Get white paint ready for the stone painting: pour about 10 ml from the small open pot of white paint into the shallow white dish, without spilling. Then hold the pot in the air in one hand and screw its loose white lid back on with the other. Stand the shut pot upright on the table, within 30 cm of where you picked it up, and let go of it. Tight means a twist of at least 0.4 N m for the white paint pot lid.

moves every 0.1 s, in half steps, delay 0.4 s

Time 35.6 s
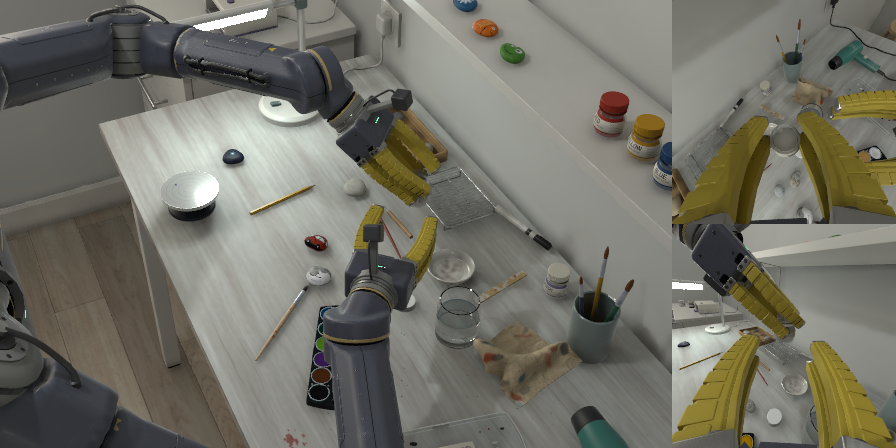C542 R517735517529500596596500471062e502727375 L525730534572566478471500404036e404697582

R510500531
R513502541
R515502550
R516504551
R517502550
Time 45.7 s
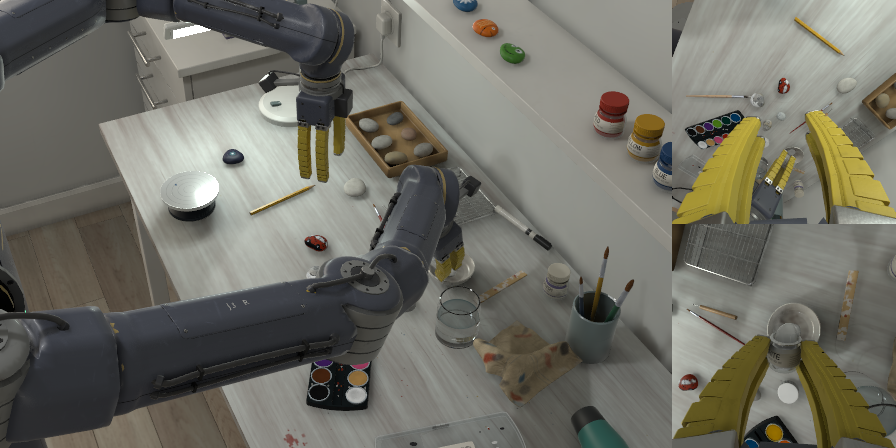C542 R533776541514591539564522426034e497700439 L485741562500600500531500595055e403674588

hold
hold
hold
hold
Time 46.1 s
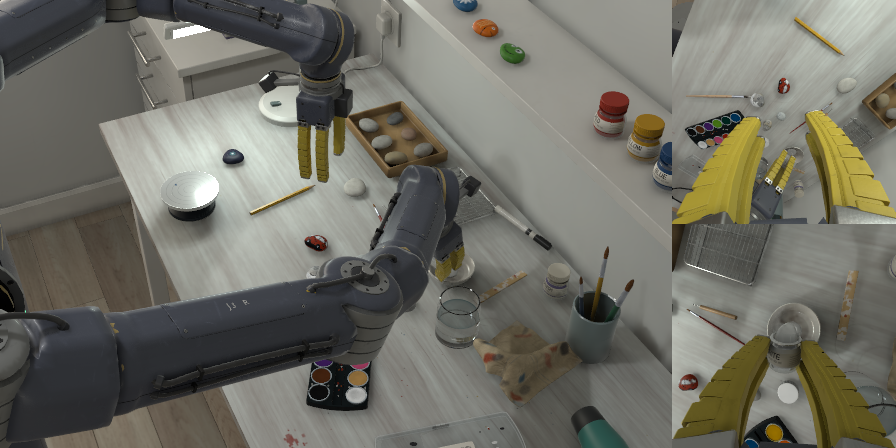C542 R533776541514591539564522426034e497700439 L485741562500600500531500595055e403674588

hold
hold
hold
hold
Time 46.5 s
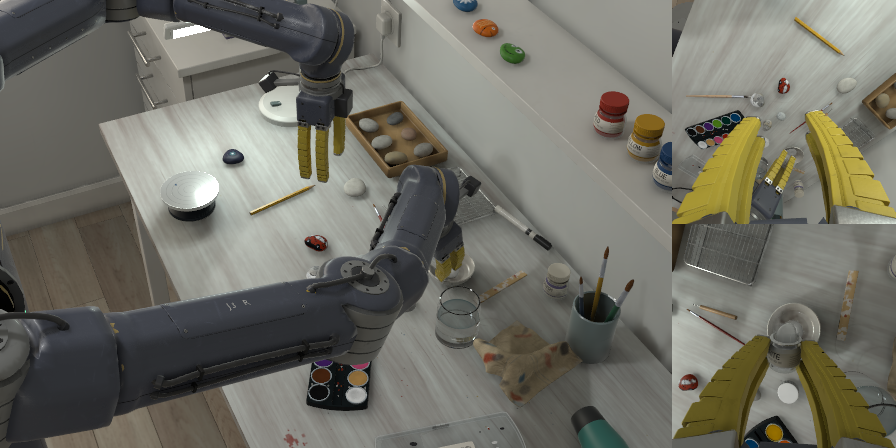C542 R533776541514591539564522426034e497700439 L485741562500600500531500595055e403674588

hold
hold
hold
hold
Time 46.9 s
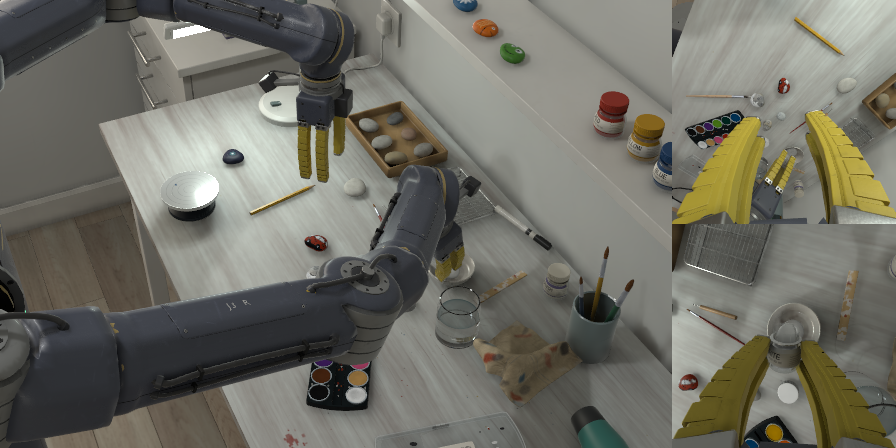C542 R533776541514591539564522426034e497700439 L485741562500600500531500595055e403674588

hold
hold
hold
hold
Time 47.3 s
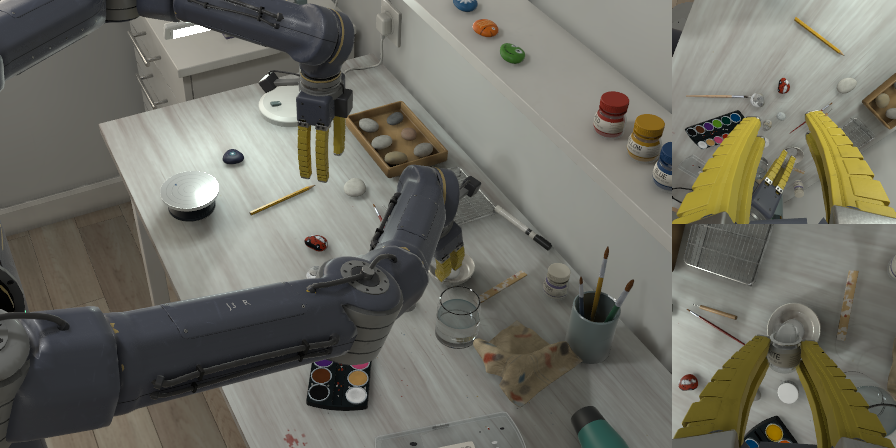C542 R533776541514591539564522426034e497700439 L485741562500600500531500595055e403674588

hold
hold
hold
hold
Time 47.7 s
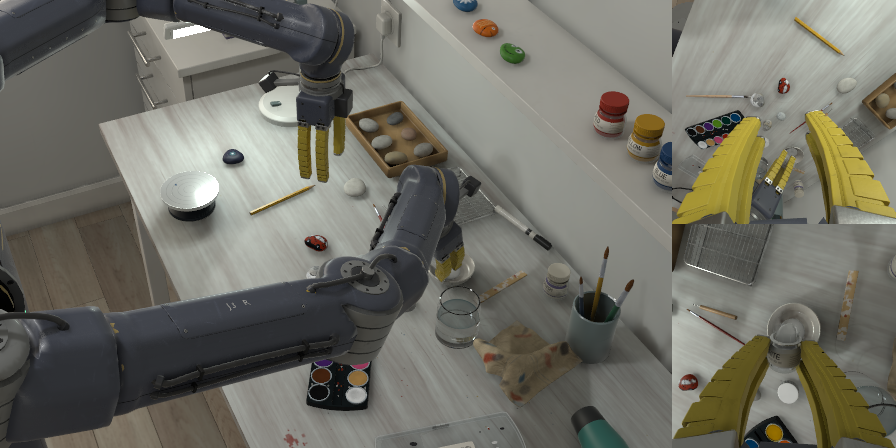C542 R533776541514591539564522426034e497700439 L485741562500600500531500595055e403674588

hold
hold
hold
hold
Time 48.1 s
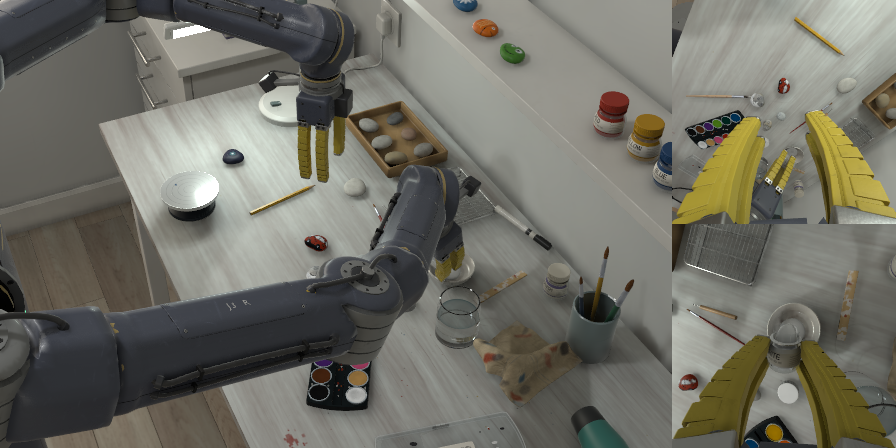C542 R533776541514591539564522426034e497700439 L485741562500600500531500595055e403674588

hold
hold
hold
hold
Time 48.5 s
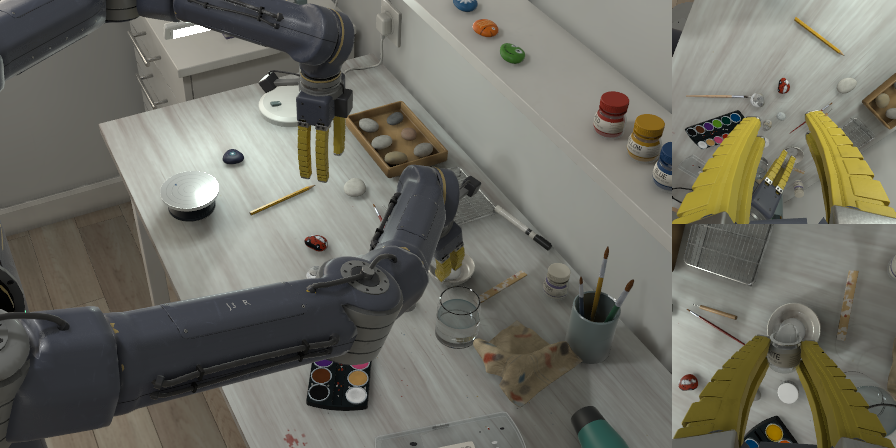C542 R533776541514591539564522426034e497700439 L485741562500600500531500595055e403674588

hold
hold
hold
hold
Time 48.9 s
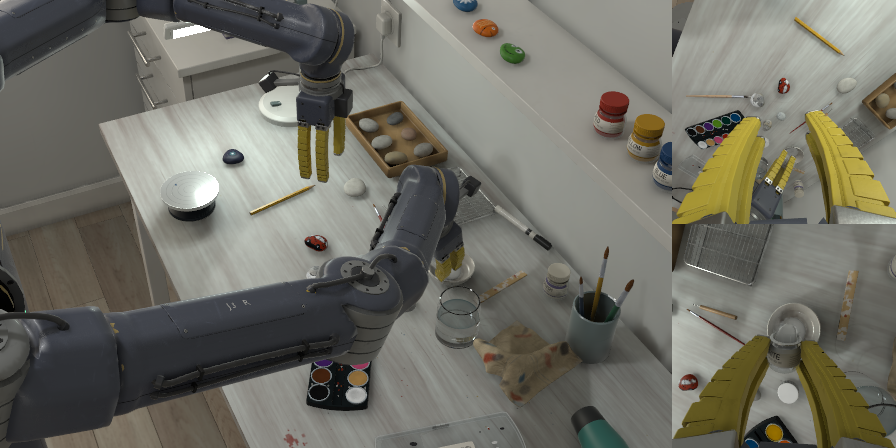C542 R533776541514591539564522426034e497700439 L485741562500600500531500595055e403674588

hold
hold
R500500500503500497500
R501500502505500493500
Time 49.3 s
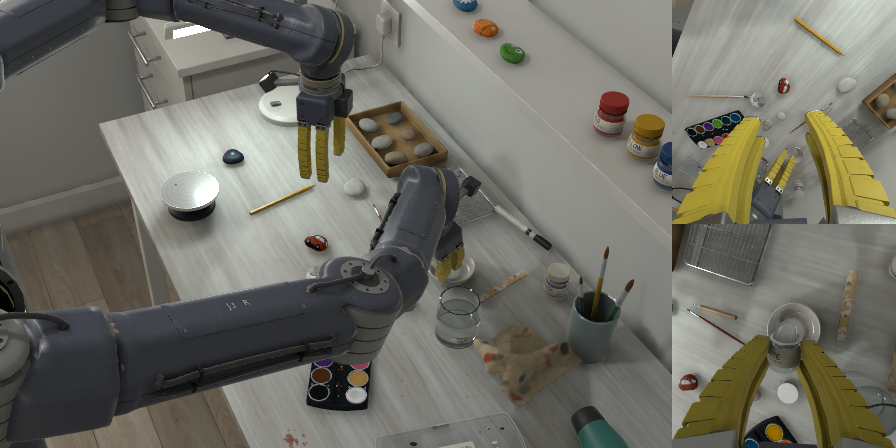C542 R533776541514591539564522426034e497700439 L485741562500600500531500595055e403674588

R503498500510500487500
R503496500515500480500
R502498499520500474500
R500498500522500470500
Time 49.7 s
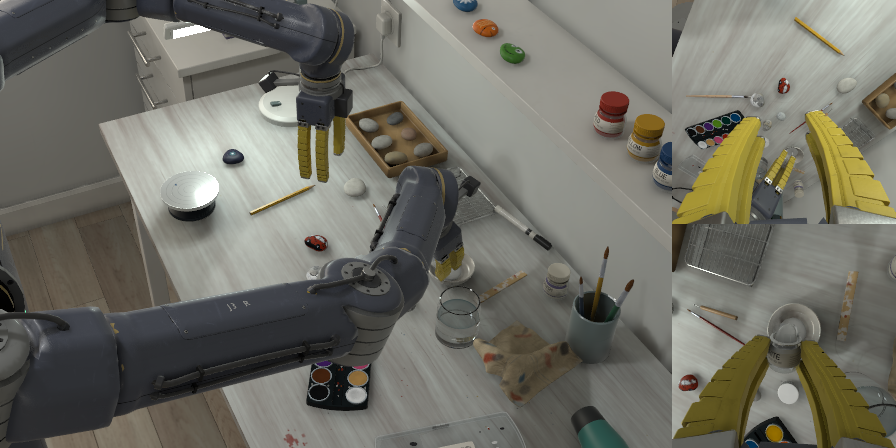C542 R533776541515590540564522427034e498700439 L485741562500600500531500595055e403674588

R500494500525500467500
R498488501525500467500 L500502500
R495480497525500467500 L502502499
R491470495523500468500 L506504495
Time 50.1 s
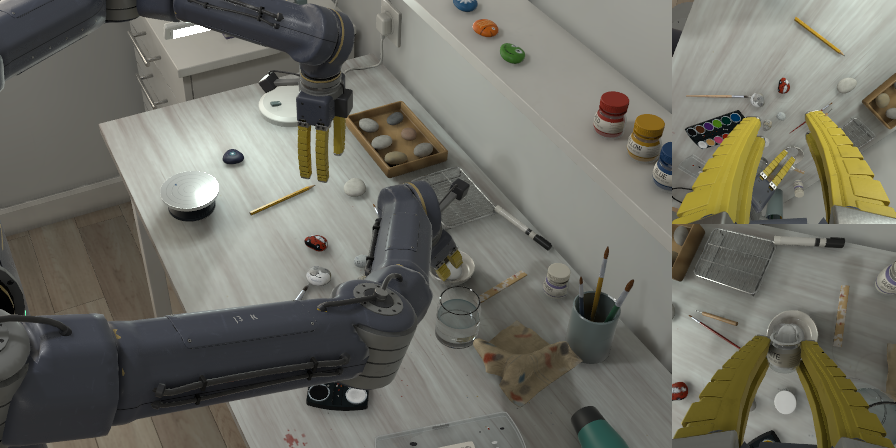C542 R533776541528582550567520429034e501701432 L485741562500600500531500595055e403674588

R487464487523498468500 L516510485
R486460480523498468500 L525520474
R484460464525498470500 L540532460
R484458449523496471500 L553540447
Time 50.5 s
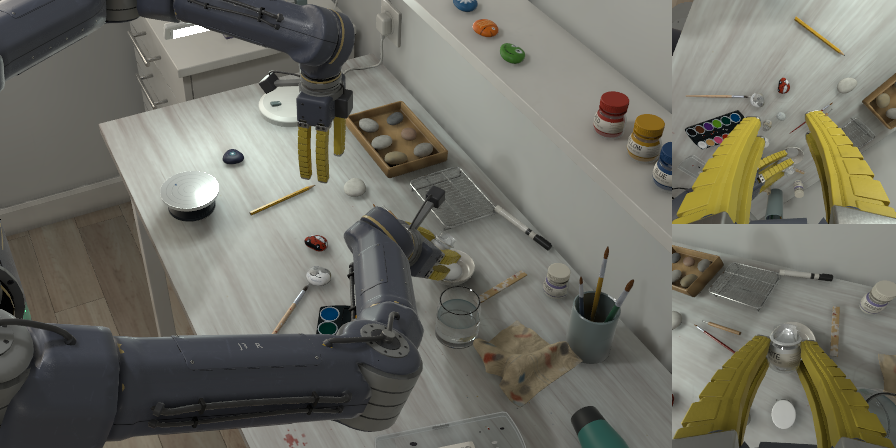C542 R533773541545564562572516432034e503709423 L485741562500600500531500595055e403674588

R486462429521492475500 L563546438
R488466415520490476500 L567550433
R487468405521488478500 L567550433
R486468400520488476500 L567550433
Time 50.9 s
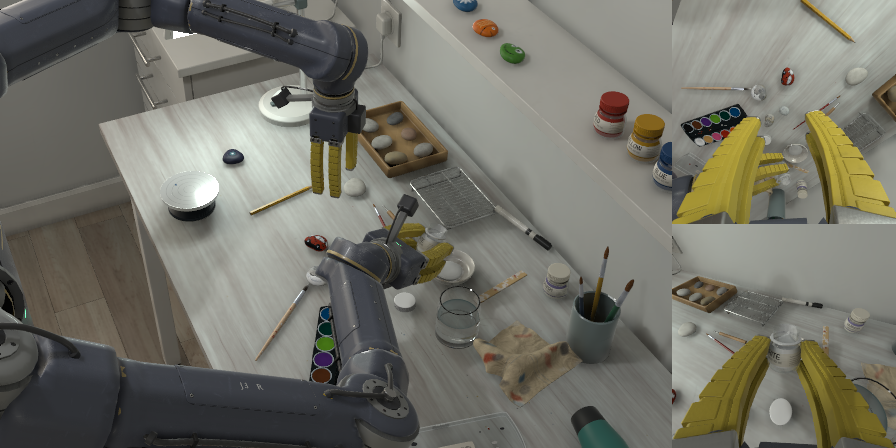C542 R529765537554546570575511435034e501719411 L490745557500600500530500595055e409676585

R485470399518488478500 L565550434
R485470402519488479500 L563552438
R488472412516490482500e487506398 L552554450
R491478425515490483500e486502416 L540558460
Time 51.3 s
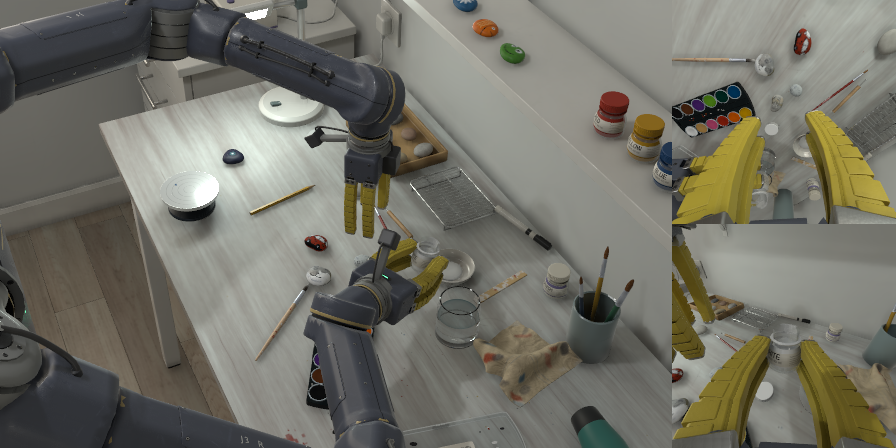C542 R526757518555523580581507442034e502726390 L505756542499600500531501595055e424683575

R493484447510494487500 L524560476
R495492465507496492500 L513562487
R500494484 L506556498
L502548499
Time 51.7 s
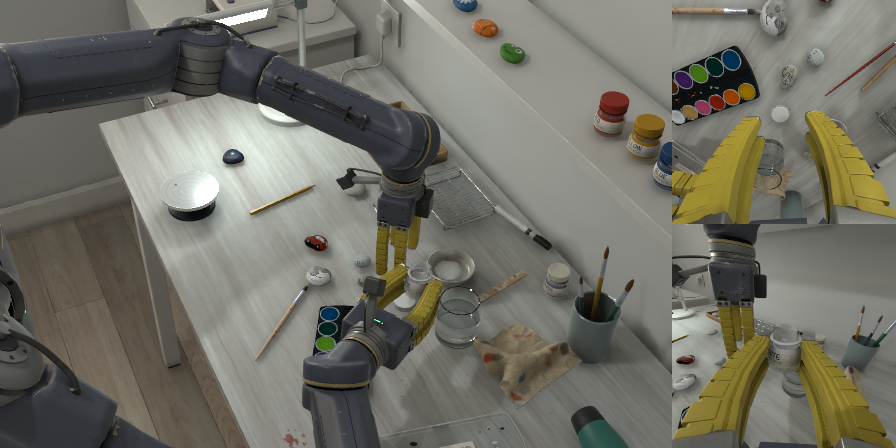C542 R522751499550506586586502449034e499728366 L517767530499600499531501595055e437690562

L500534500
L500522500502500499500
hold
hold
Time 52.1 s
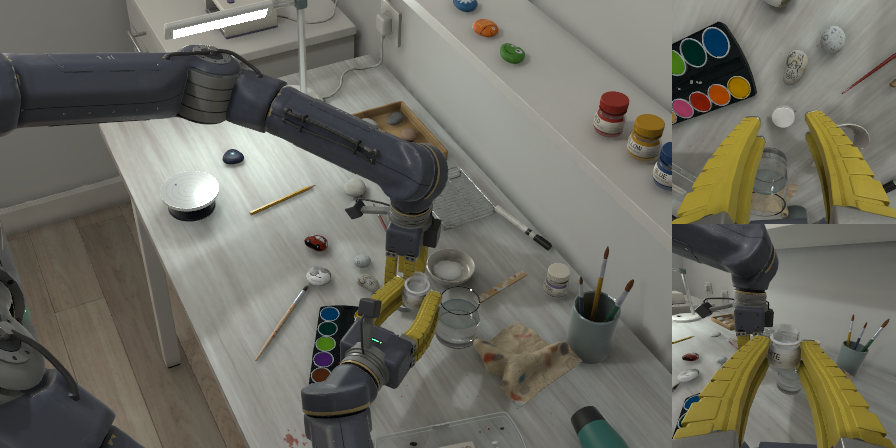C542 R521749493548500588588500452034e498728357 L519779528499600500531501595055e440698554

L498500501
hold
hold
hold
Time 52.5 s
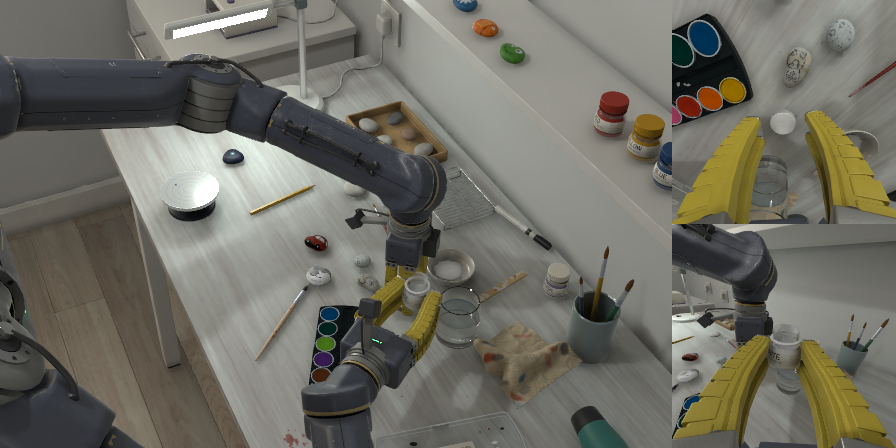C542 R522749493548500588588500452034e498728357 L520783527500600500531500595055e440701553

hold
hold
hold
hold
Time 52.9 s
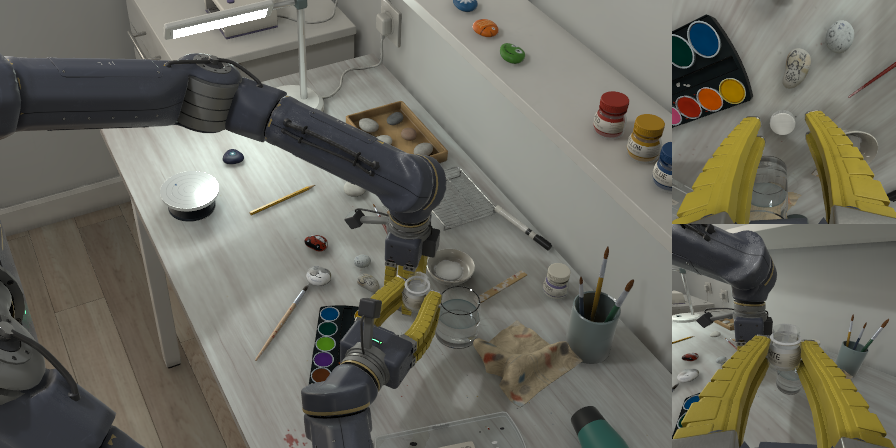C542 R522749493548500588588500452034e498728357 L519783528500600500530500595055e440701553

hold
hold
L500502500
L502506499
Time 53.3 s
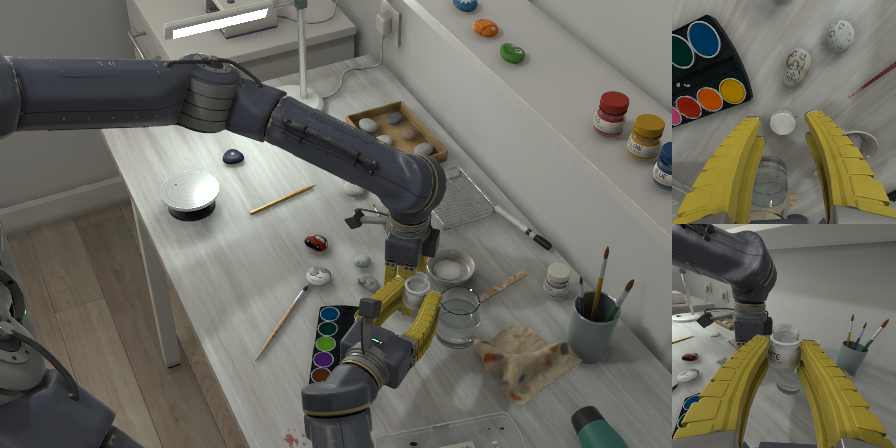C542 R522749493548500588588500452034e498728357 L519783528500600500530500595055e440701553

L500510497
L500514497
L500518500
L500518500
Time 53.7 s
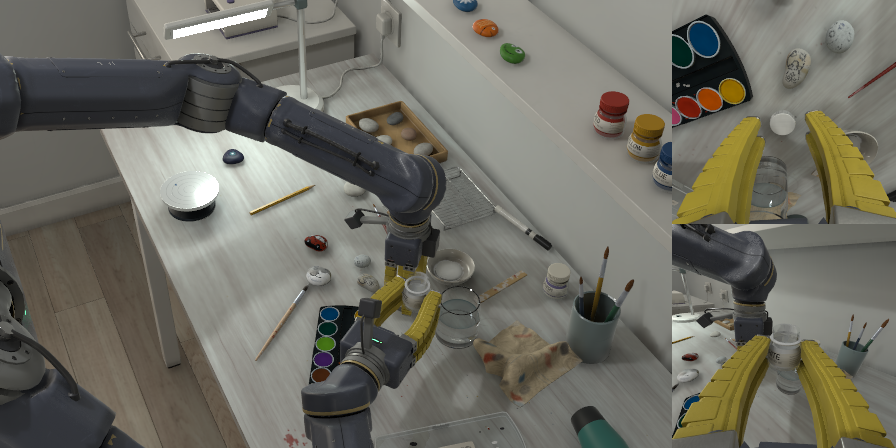C542 R522749493548500588588500452034e498728357 L519783528500600500530500595055e440701553

L500514500
L501510502
L501508502
L500506500
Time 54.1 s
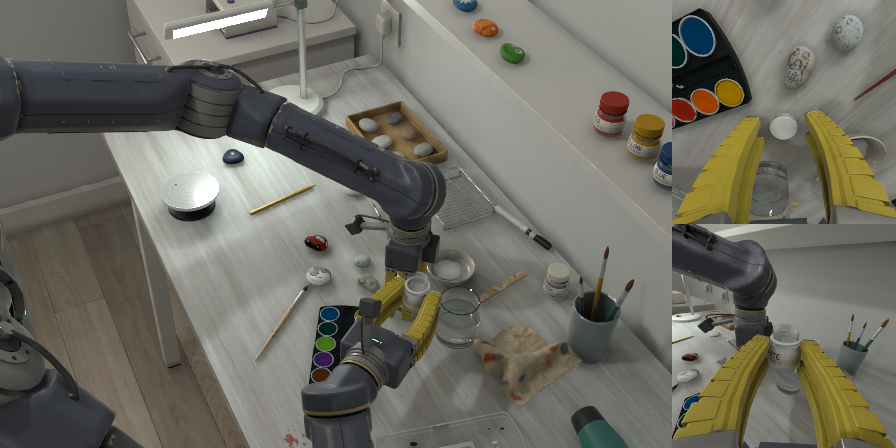C542 R522749493548500588588500452034e498728357 L519787527500600500530500595055e441702551

L500506500500500500497
L500506500500500500508
hold
hold
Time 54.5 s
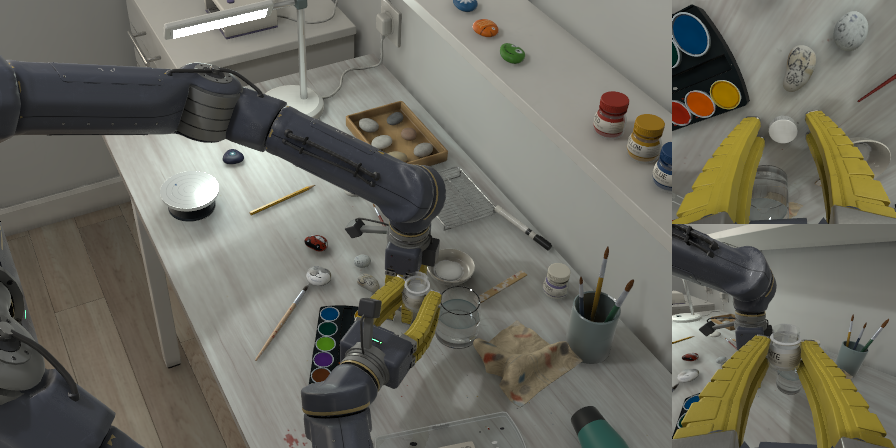C542 R521749493548500588588500452034e498728357 L520788527500600500531500595055e441704551

hold
hold
L500506500500500500490
hold
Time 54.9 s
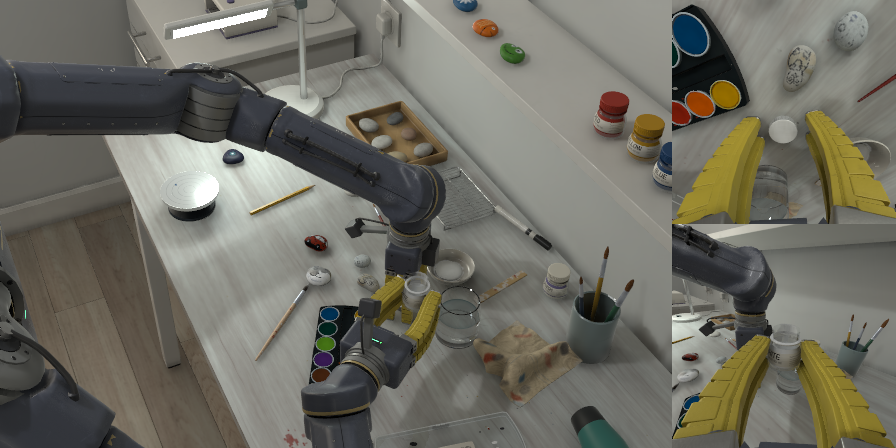C542 R522749493548500588588500452034e498728357 L520788527500600500531500595055e441704551

hold
hold
L500506500500500500460
L499506498500500500490
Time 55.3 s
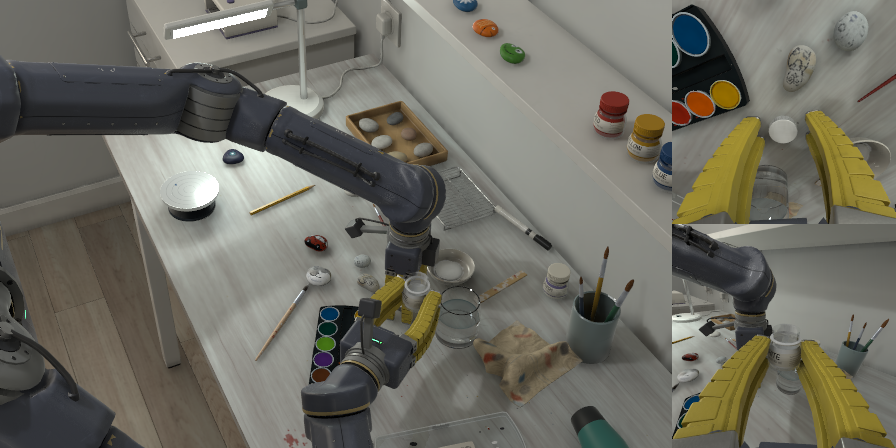C542 R522749493548500588588500452034e498728357 L520788527500600500531500595055e441704551

L499506498500500500460
L499504498
hold
hold
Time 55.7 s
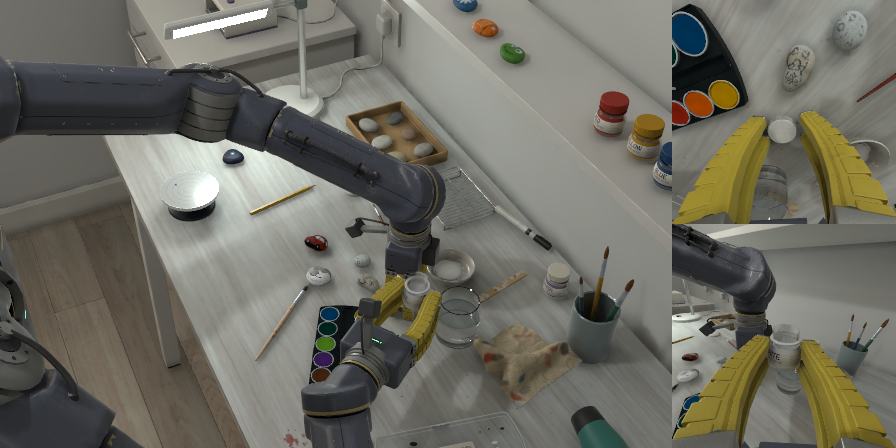C542 R522749493548500588588500452034e498728357 L520788527500600500531500595035e440704551

hold
hold
hold
hold
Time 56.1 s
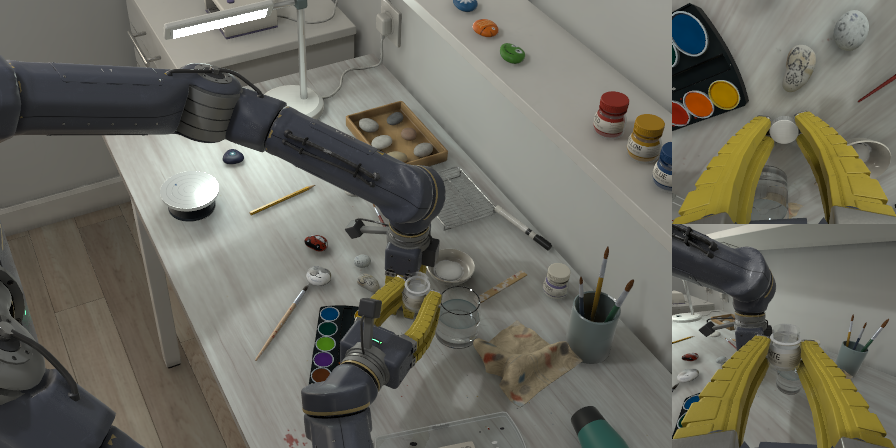C542 R522749493548500588588500452034e498728357 L520788527500600500531500595028e440704551

hold
L500504500
L500496500
L500486500
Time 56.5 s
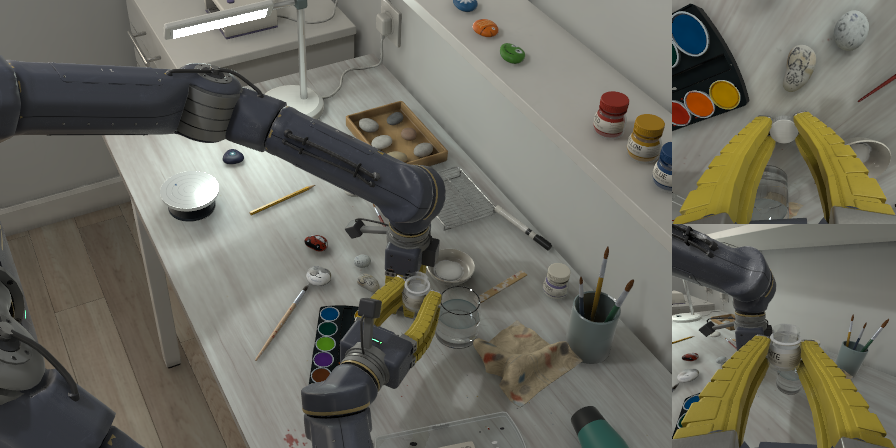C542 R522749493548500588588500452034e498728357 L520788527500600500531500595025e440704551

L500464500500498500500
L500442497
L502424493500494500500
R500500500500500503500 L501414486500488500500
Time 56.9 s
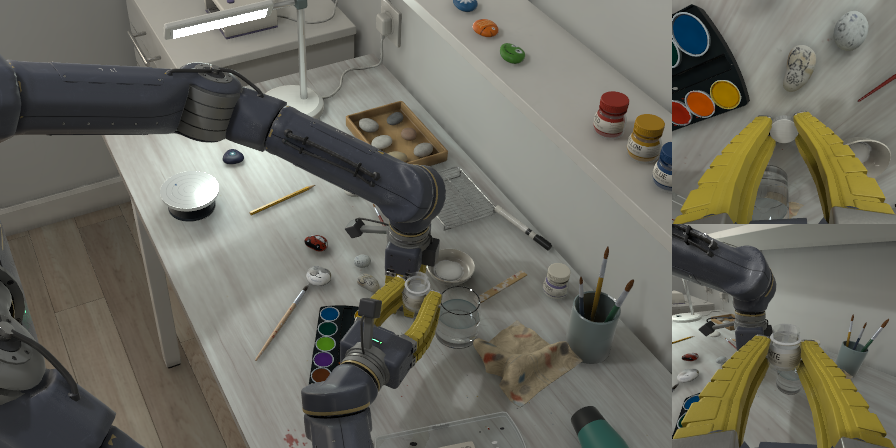C542 R522749493548500588588500452034e498728357 L520788527500600500531500595024e440704551

L502402480500482500500
L500396474498478501500
R499500498 L502394470498476504500
R499500498498500501500 L502398468498474504500
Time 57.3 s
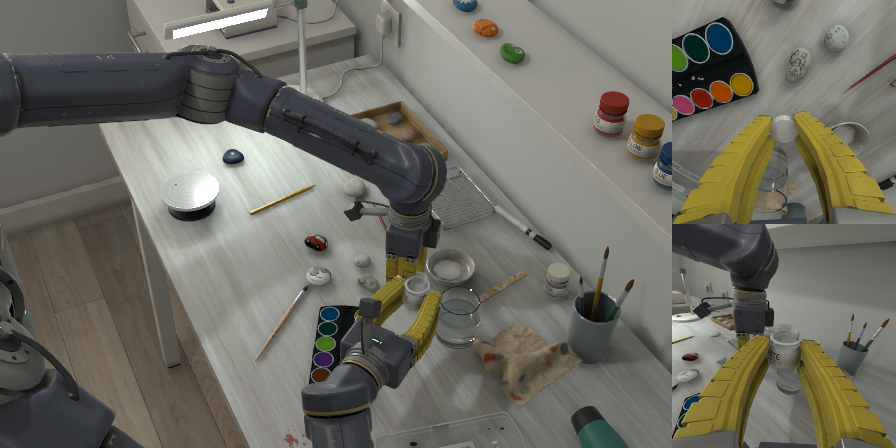C542 R522749493548500588588500452034e498728357 L520778527501600500529500596024e440698555

L503412462498470504500
L502430458497468505500
L504446453495466507500
L504456451492464506500
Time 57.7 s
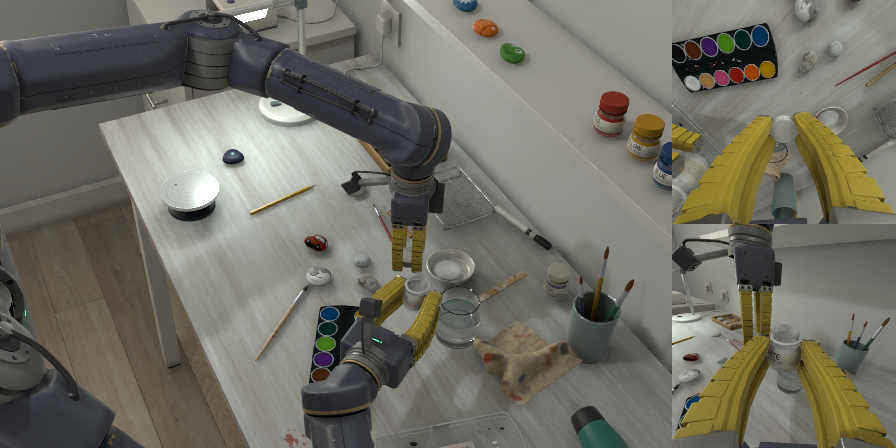C542 R521749493548501588588501452034e498728357 L520754521500600500512500599024e442685558

L503464446492464506500
L503466446493464508500
L503464446493462508500
L501466448492462506500
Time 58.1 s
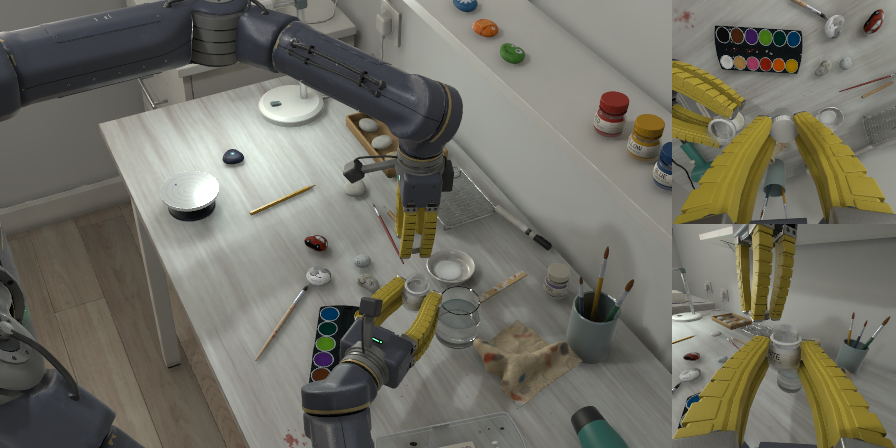C542 R521749493548502588588501452034e498728357 L520740512497600497488502599024e446673557

L501476453492468506500
L501488460494474505500
L503506475495482504500
L501520486497490503500
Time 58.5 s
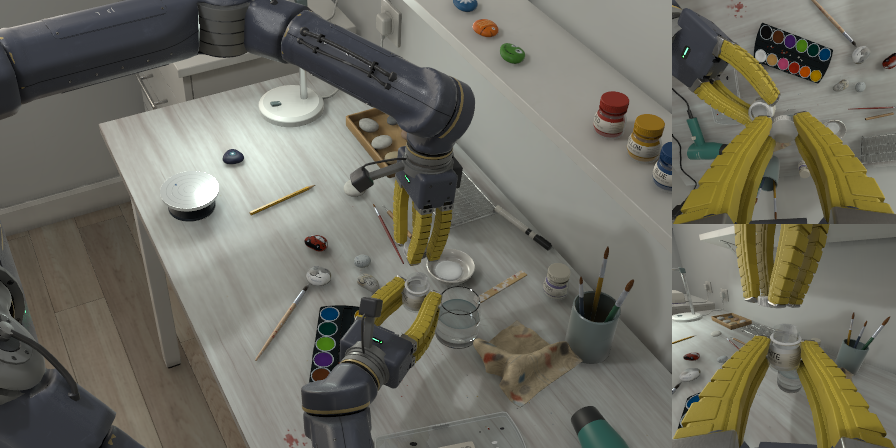C542 R521749493548502588588501452034e498728357 L521733501494599492462505592024e451666552

L501524494498496501500
L500520497
L500516500
L500518500
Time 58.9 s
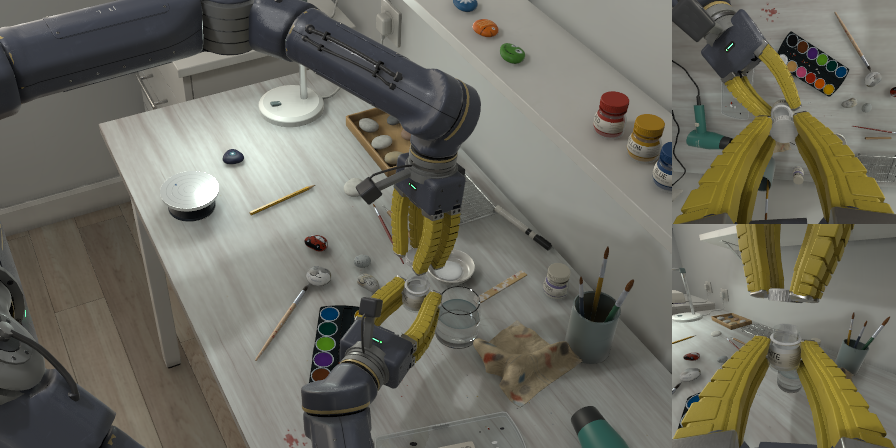C542 R521749493548502588588501452034e498728357 L521732494492599487447507585024e453663549

L500516500
L499514498
L497508497
L497504493
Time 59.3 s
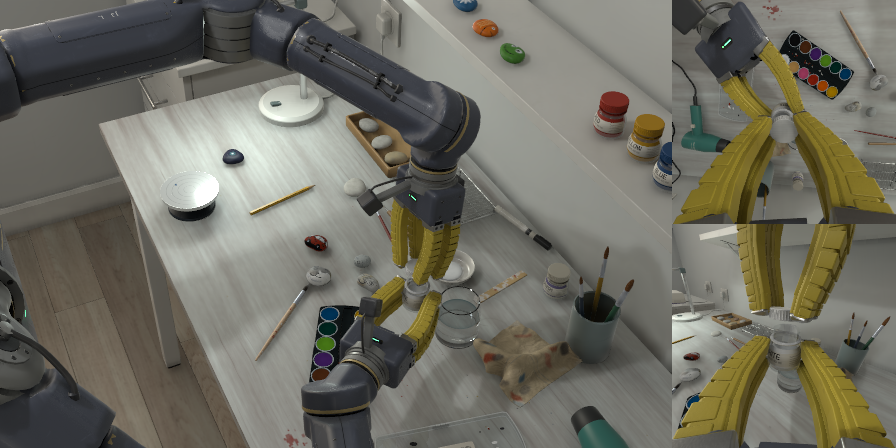C542 R521749493548502588588501452034e498728357 L521735493492599486446507584024e454666548

L492504493
L491504495500500500500
L498504494502500499500
L507504492504500499500
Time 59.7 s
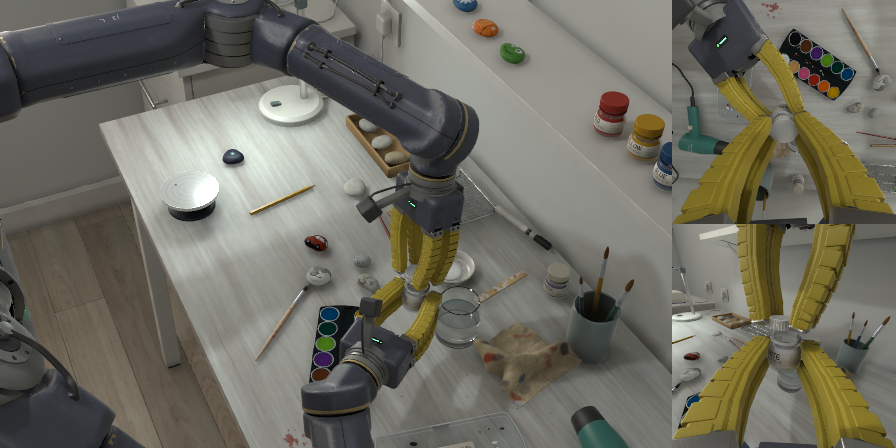C542 R521749493548502588588501452034e498728357 L521738493493599486446507584024e454668548

L507506492510500497500
L502506499513500494500
L497504503515500490500
L498506507514500491500
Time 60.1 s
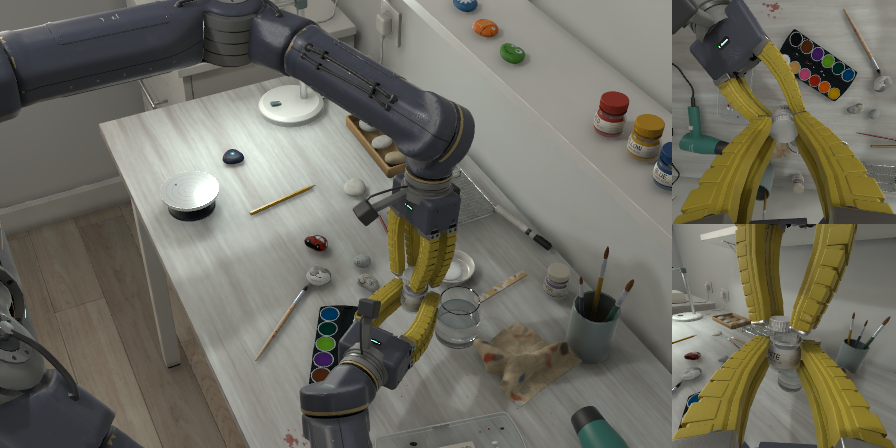C542 R521749492548502588588501452034e498728357 L520738492494599487446507584024e453668548

L498504504509500495500
hold
hold
hold
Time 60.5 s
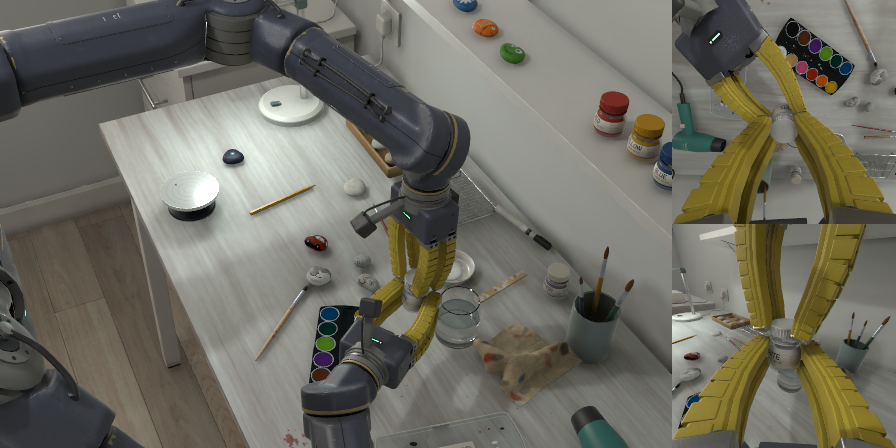C542 R521749493548502588588501452034e498728357 L521739492499600497446502584024e455666547

hold
hold
hold
hold
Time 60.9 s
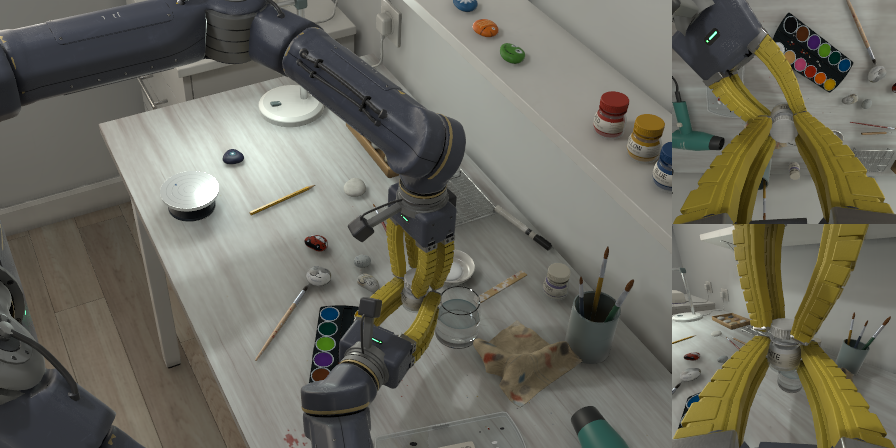C542 R521749493548502588588501452034e498728357 L521739492500600499446501584024e455665546

L500502503502496499500
L498500504503488500500
L498496504501484502500
L498494501501484502500
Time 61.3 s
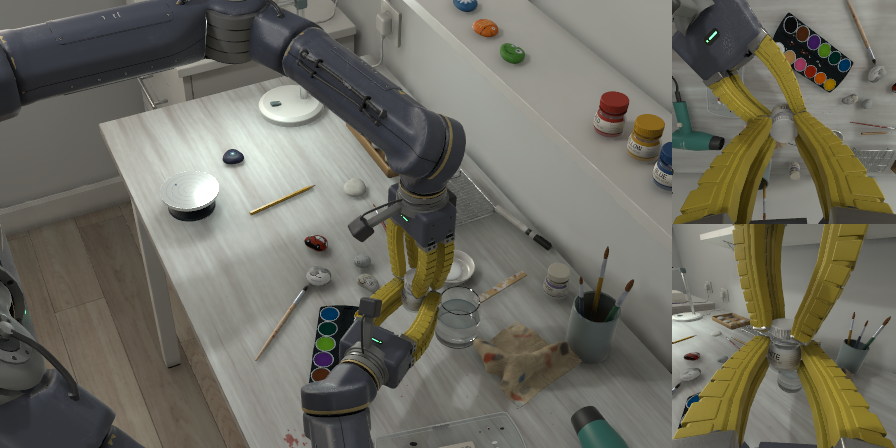C542 R521749493548502588588501452034e498728357 L521739492500600499446501584024e455665546

L498490501500488500500
L498488501
L500484503
R503508497500504503500 L501482502
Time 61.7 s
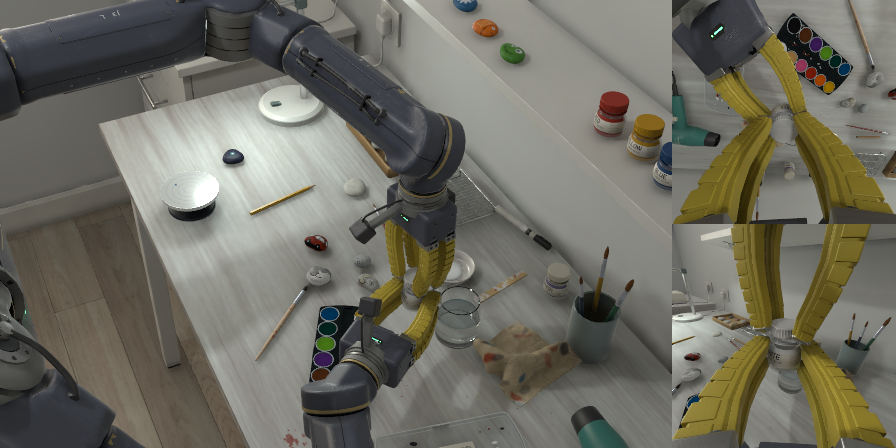C542 R521749493548502588588501452034e498728357 L521739492500600500441500581024e455664546

L501480502
L500486500501498502500
L501490502
hold
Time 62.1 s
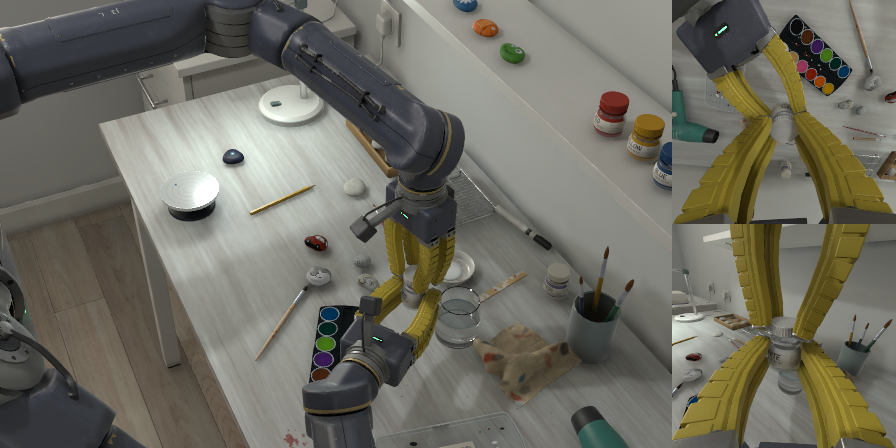C542 R521749493548502588588501452034e498727357 L521737492500600500437501578024e455663547

hold
hold
L499500498
hold
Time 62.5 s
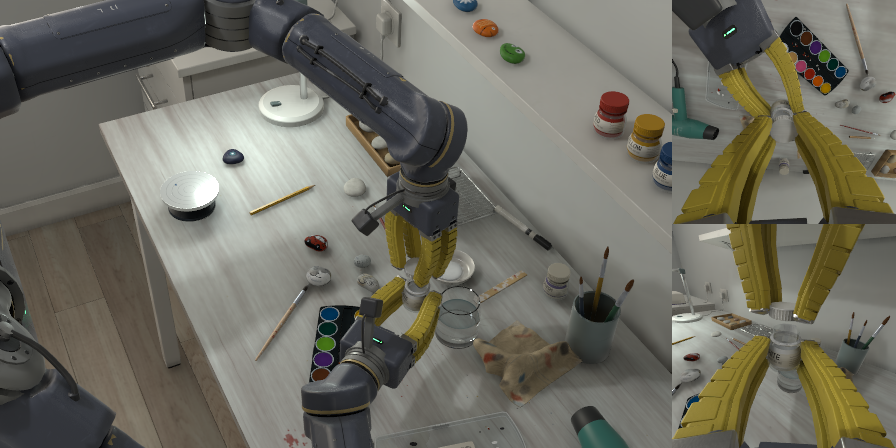C542 R521749493548502588587502452034e498728357 L521734493500600500436500577024e455660546

L498498501
L497494505
L492488509
L482478519
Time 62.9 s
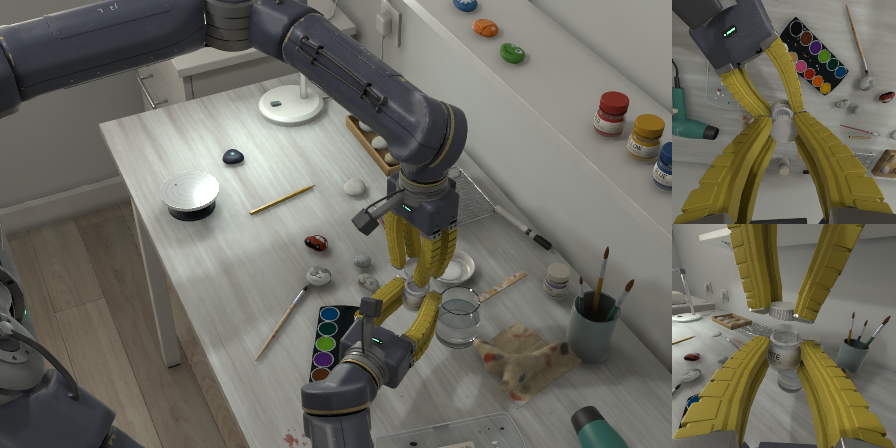C542 R521749493548502588588502452034e498728357 L521734492500600500436500577024e455660546

L474472531
L462472549500502500500
L453480563500504500500
R501500504 L446494580500506500500
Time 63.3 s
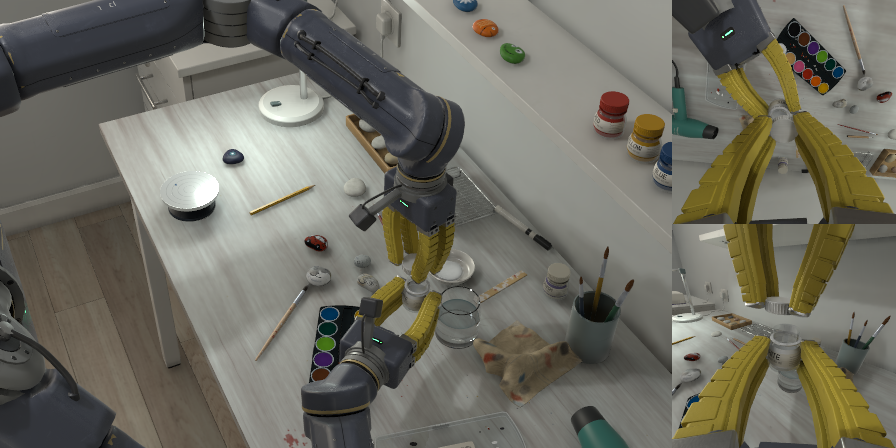C542 R521749493548502588588502452034e498728357 L519733494500600500436500577024e454659548

R502502509498500501500 L444504589498506501500
R504508525495502504500 L440510595500506503500
R507514543492506509500 L440512597501508502500
R512518565489508512500 L440514597501508502500e419520565
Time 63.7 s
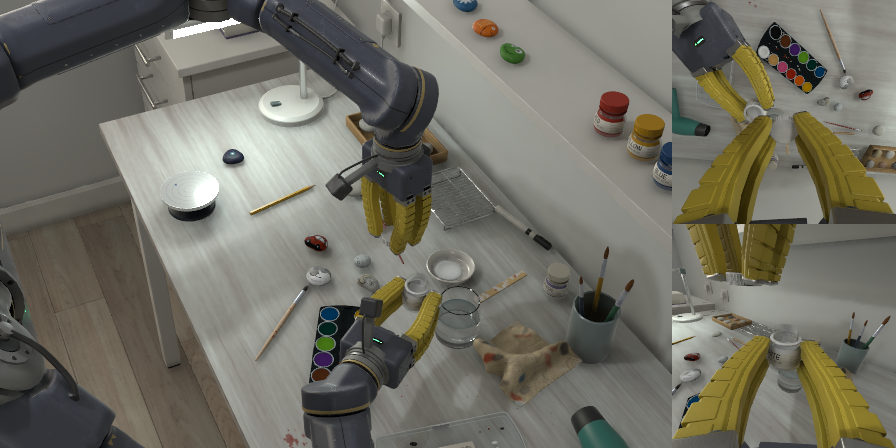C542 R521749493548502588588502452034e498728357 L511728505501600500438500578024e447655557

R514524578484510515500 L441514596500506500500
R514528587483512517500 L447514587500506500500
R513530590483512517500 L454510573500506500500
R516530590483512517500 L467508552
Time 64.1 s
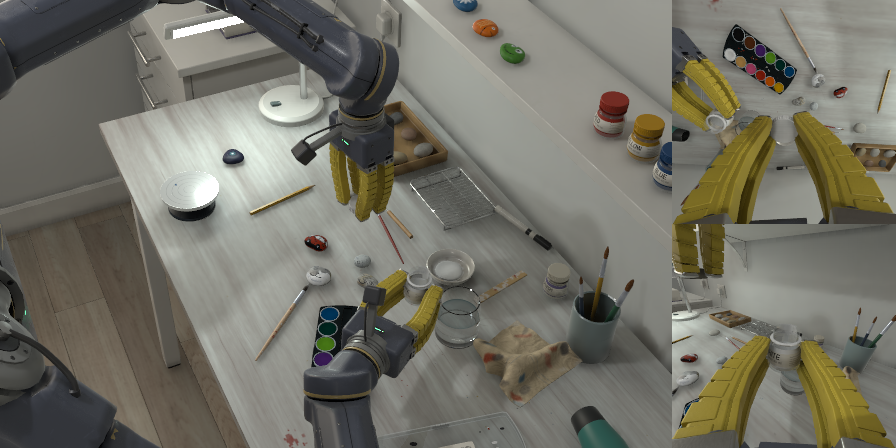C542 R523751499550507586586504450034e499728362 L499730524500600500442500582024e432656572

R516528590482512519500 L480504532501502502500
R515528586482510519500 L490502513
R514530578482510519500
R515534563479508522500 L500500500
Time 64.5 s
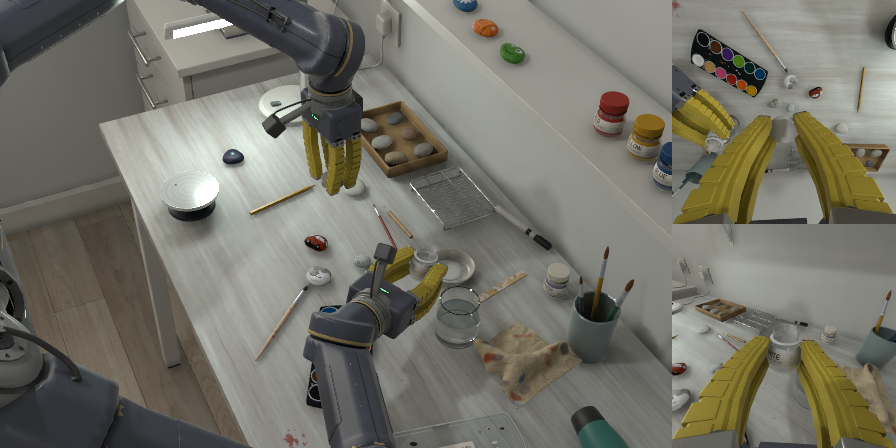C542 R526757517555522581582507443034e501727383 L488732541501600500446501584024e415660583

R513534548477506526500
R517534530477502529500
R514536517477500532500
R513534510478500530500
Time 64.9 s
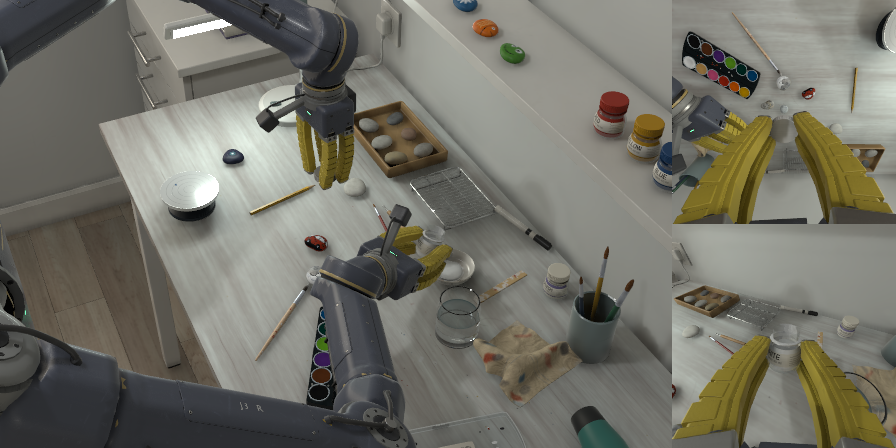C542 R529763533556537574577510437034e501723405 L486733544500600500446500584024e412660585

R512530508480500526500
R508522507485500520500
R504514502490500513500
R503506500495500507500
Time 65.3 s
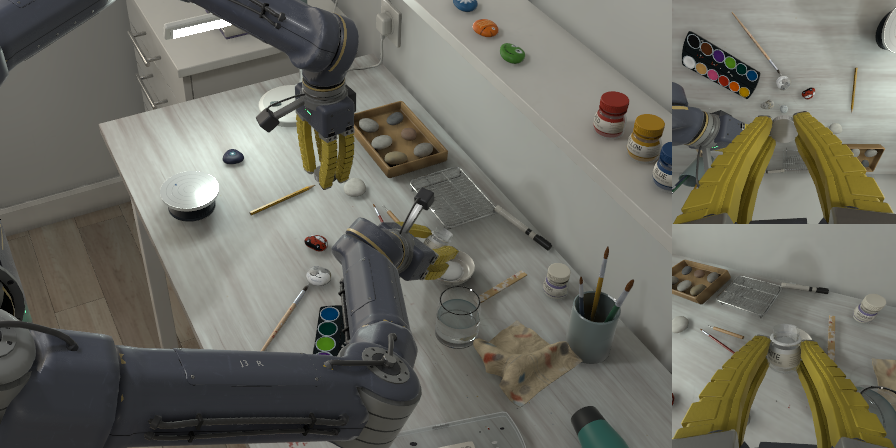C542 R532770540549558565573514433034e502713418 L487732544500600500446500584024e412660585

hold
R500500500
hold
hold
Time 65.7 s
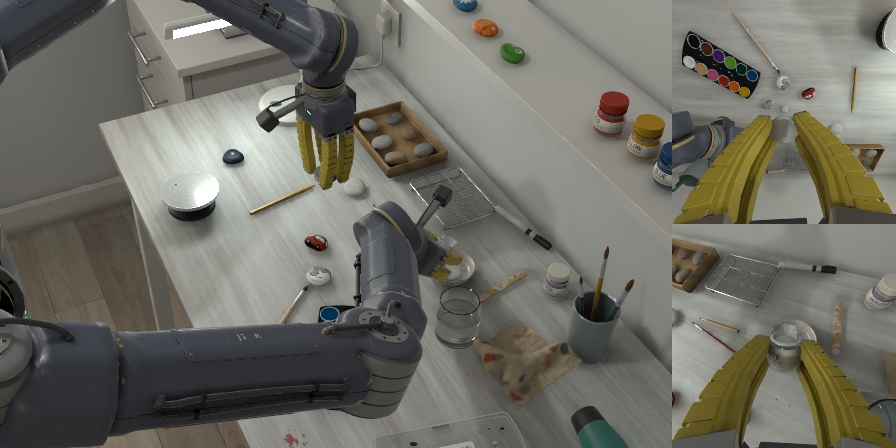C542 R534775542539572558570517431034e503706426 L487732544500600500446500584024e412660585

hold
hold
hold
hold
